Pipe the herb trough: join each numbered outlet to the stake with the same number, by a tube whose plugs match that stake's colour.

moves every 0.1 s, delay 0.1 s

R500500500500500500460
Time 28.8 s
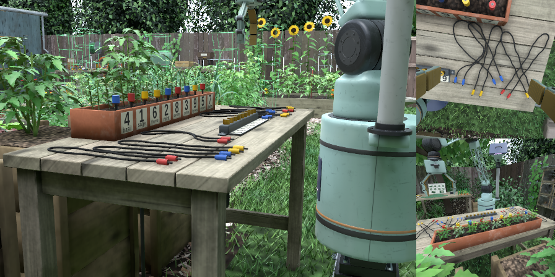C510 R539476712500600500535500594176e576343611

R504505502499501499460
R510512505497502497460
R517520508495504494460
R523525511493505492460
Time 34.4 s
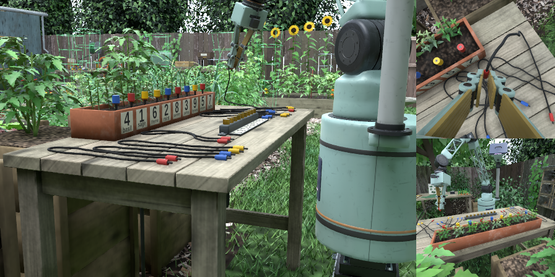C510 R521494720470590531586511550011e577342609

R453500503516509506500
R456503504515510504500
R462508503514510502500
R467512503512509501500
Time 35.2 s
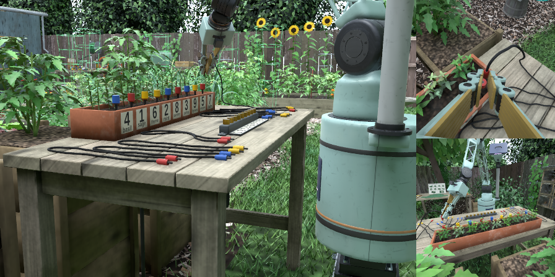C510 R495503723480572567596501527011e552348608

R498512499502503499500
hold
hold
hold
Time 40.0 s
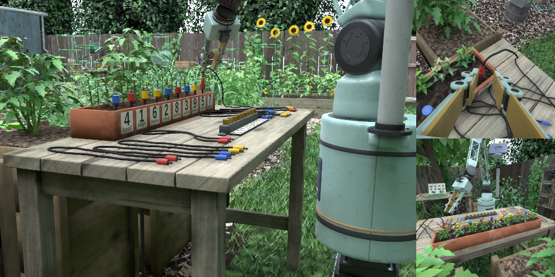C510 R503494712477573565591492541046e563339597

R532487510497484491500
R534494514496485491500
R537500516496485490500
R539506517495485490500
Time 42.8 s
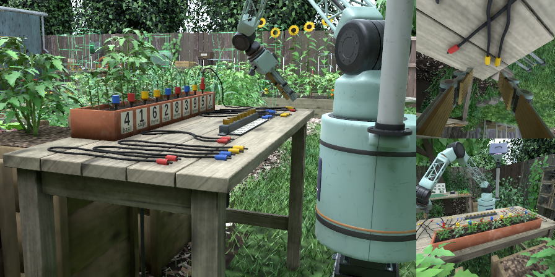C510 R593533753567572514480500598058e562390660

R498503500
hold
hold
hold
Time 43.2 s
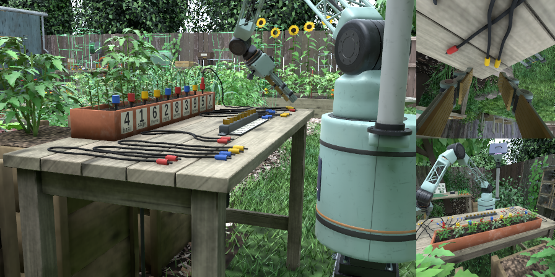C510 R592534753569571515479500598058e561391661

hold
R497504499500499500460
R493508498500498500460
R492511497500498500460
R493512497500498500460
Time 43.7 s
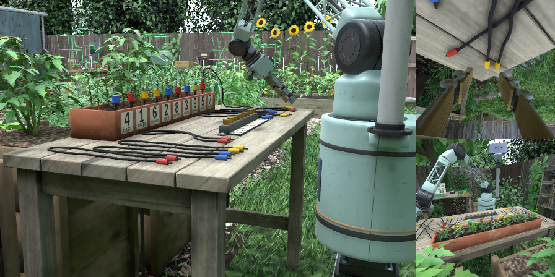C510 R590536753569571517477500597050e559392661

R496513499499498500470
R498512500
R500509500500499500500
R500505499501499500520
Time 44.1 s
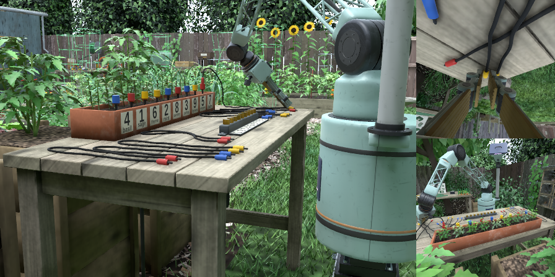C510 R589541752569571517475501597014e558394662

R500503500
hold
hold
hold
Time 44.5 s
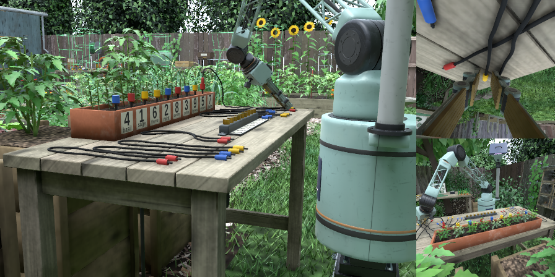C510 R589542752569570519474500597033e558395662

hold
R502500500500500500490
R507501501
R512501503500500500466
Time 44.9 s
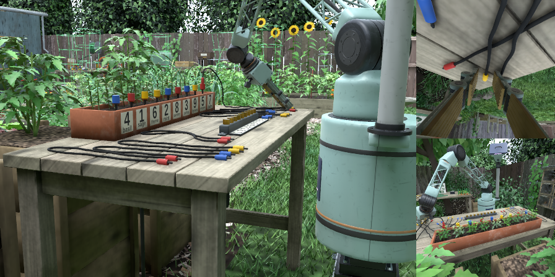C510 R589542752569570518474500597030e558395663

R510501503
hold
hold
hold
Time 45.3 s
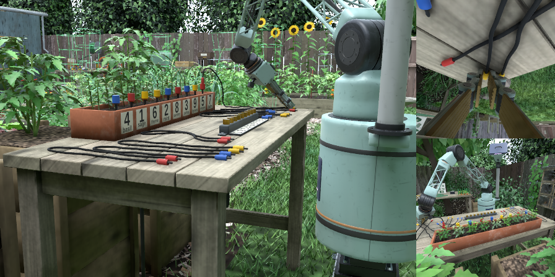C510 R593543753569570518474500597011e560395663

hold
R497491500502498502500
R494482500504495505500
R489474499506492507500
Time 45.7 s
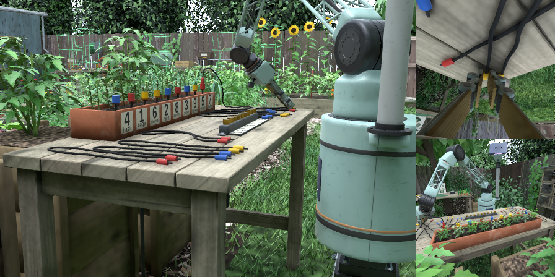C510 R592542753568570520473499596011e560393662

R485472498507490509500
R479470493507489511500
R473471489507489512500
R467474484506488513500
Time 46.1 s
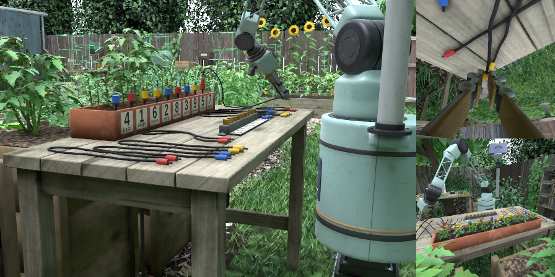C510 R586530752555575537460485591011e564376649

R463477480504488514500
R460481475503488515500
R457485471501488516500
R458488467499488517500
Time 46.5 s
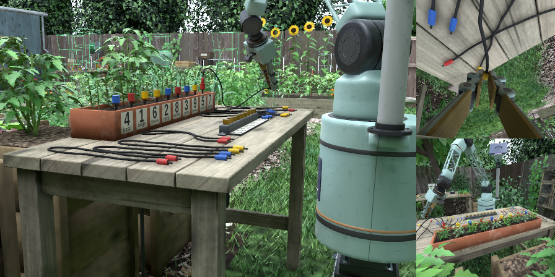C510 R567518742529580553448466579011e568356628

R460490464497489517500
R463493461495490518500
R465496458494491518500
R470499455492492518500
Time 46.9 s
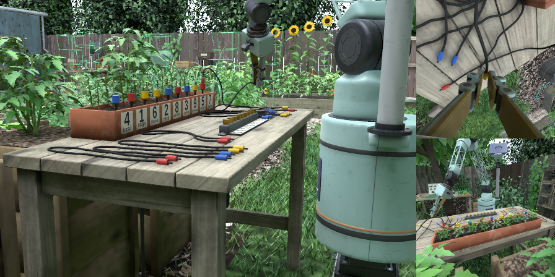C510 R552514728505584554446457572011e572348617

R473502452490492518500
R478504449489493518500
R483507446487493517500
R488508442486493516500
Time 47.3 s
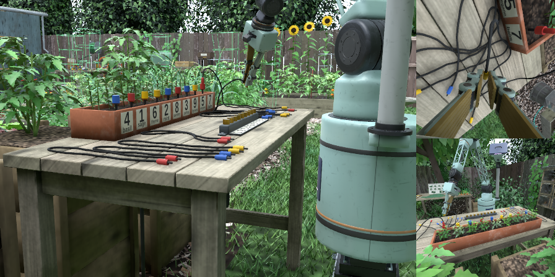C510 R539512708479587544450452572011e579341607

R489505445485492515500
R492504445484492513500
R495504445483492511500
R497502446482491510500
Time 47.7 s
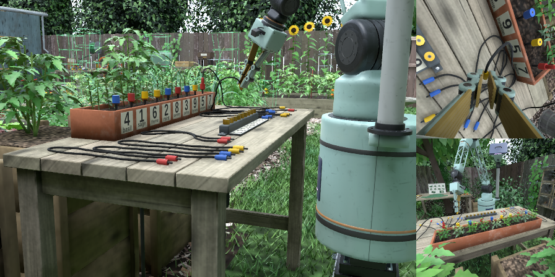C510 R535513683458587524452456576011e585338604

R499502446481491509500
R501504447481491507500
R502504450481492506500
R502507454480492504500
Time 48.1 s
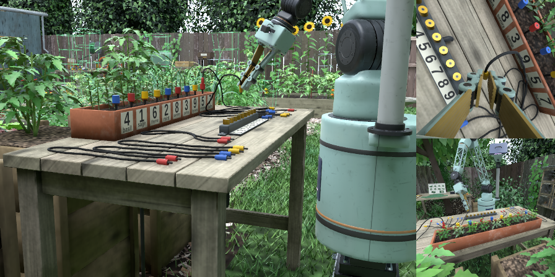C510 R534514658446584498448468580011e590338606

R502510458480492503500
R502515466481492502500
R502518474482493502500
R501520486485495501500
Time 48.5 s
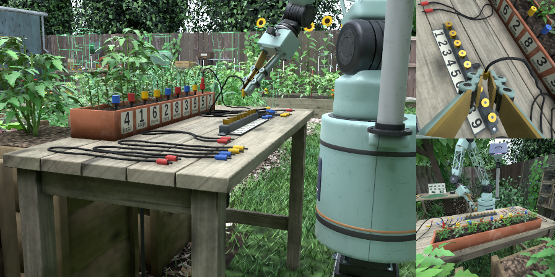C510 R535519638444576468440490580011e590347621

R500519495489496501500
R500512500494498500500
hold
R500500500
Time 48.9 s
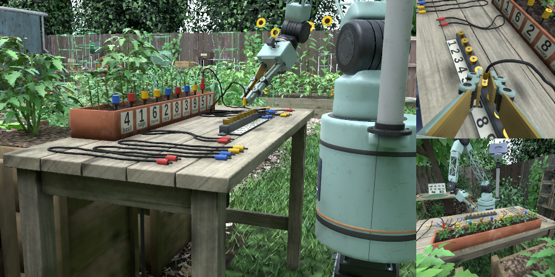C510 R535525635445570454437501577011e588355632

hold
hold
hold
R500504500
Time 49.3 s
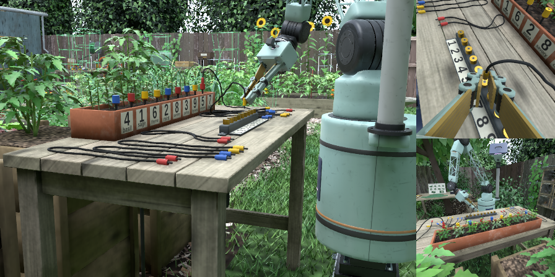C510 R535525635445571455437500578011e588354631

R500507500
R500508501
R500507500
R500506500501500500500
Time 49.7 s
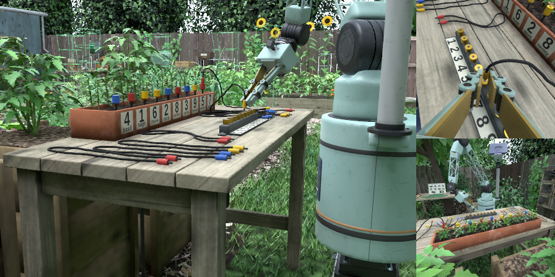C510 R535527635445571455437500578011e588356634

R500505500
hold
hold
hold
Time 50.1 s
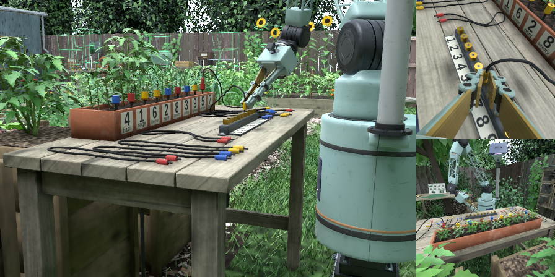C510 R535529635445570455437500578011e588357635

R499506500
R499510500501500498500
R498515499
R498518499502500497500
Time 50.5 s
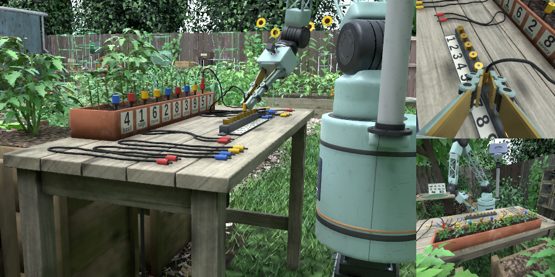C510 R535529635445570455437500577011e588359637

R498517499
hold
hold
R500507500502500498500
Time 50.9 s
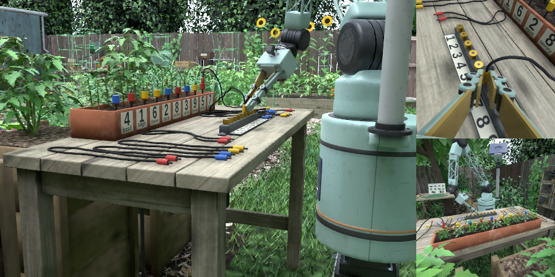C510 R535531635445570455437500578011e587360638

R500502501
R501500501501500499500
R501499501
hold
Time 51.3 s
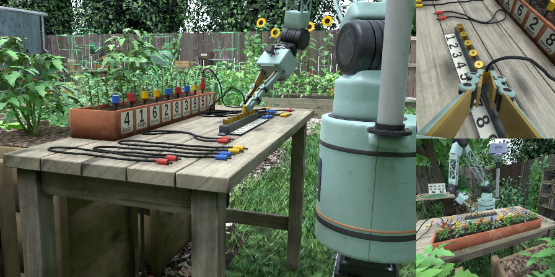C510 R535531635445571455437500578011e587359637

hold
R501499501500500500516
hold
hold
hold
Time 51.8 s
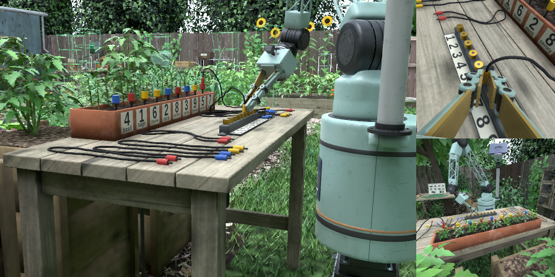C510 R535531635445570455437500578011e587359637

hold
hold
hold
hold
hold
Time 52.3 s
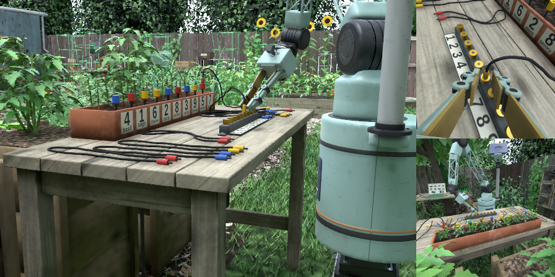C510 R535531635445571455437500578027e587359637

hold
R502498502
R505493505
R511486509
R517478513
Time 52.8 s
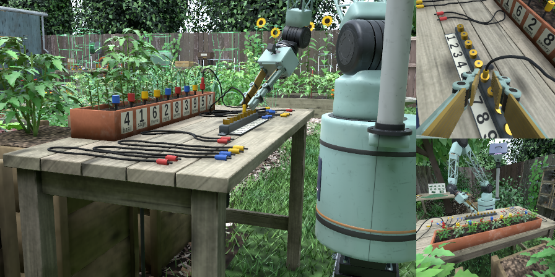C510 R537529637445571455437500578027e588358636

R519473517502500500500
R517471520507501499500
R515474524512502497531
R513478528515503496500
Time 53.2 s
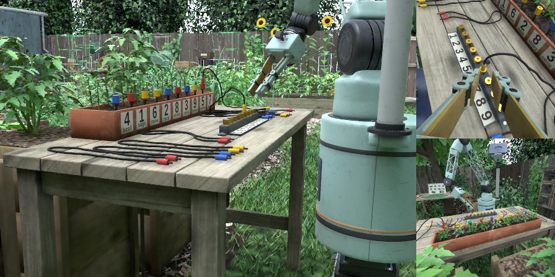C510 R545517645445574462438495578027e595350627

R512485534517504496500
R511491537518505496500
R510496540518506495500
R510499543519506494500
